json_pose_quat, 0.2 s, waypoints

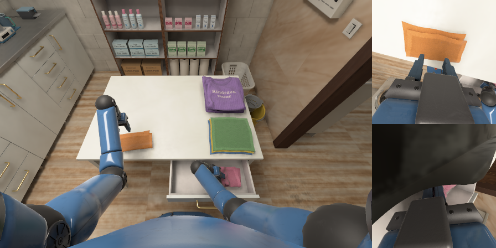R 384 -220 706, 0 -71 -70, 0 -70 71, 9. L 570 342 943, 6 0 -100, 13 -99 1, 49. Base. Head 0 55. Camera 102 0 1662, 57 0 -82, 0 -100 0
{"right": {"position": [0.384, -0.220, 0.706], "rotation": [0.384, 0.923, -0.001, 0.000], "gripper": 0.009}, "left": {"position": [0.570, 0.342, 0.943], "rotation": [0.002, 0.997, 0.066, 0.028], "gripper": 0.049}, "base": [0.000, 0.000, 0.000], "head": [-0.002, 0.960]}

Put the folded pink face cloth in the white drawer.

{"right": {"position": [0.384, -0.218, 0.708]}, "left": {"position": [0.570, 0.342, 0.941], "rotation": [0.001, 0.997, 0.068, 0.026]}}
